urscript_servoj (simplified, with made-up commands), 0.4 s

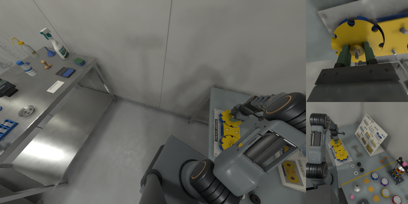R joints 13 45 95 1 41 61, 540 -112 930, 0 1 -100, -97 -26 0, 37. Torso joints 588. Base. Camera -3 204 1600, 43 28 -86, 55 -84 0
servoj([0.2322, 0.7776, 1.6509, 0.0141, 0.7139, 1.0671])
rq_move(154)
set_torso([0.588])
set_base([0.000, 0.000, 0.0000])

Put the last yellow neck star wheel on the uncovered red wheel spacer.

servoj([0.2333, 0.7870, 1.6503, 0.0130, 0.7065, 1.0670])
rq_move(122)
set_base([0.000, 0.000, -0.0001])
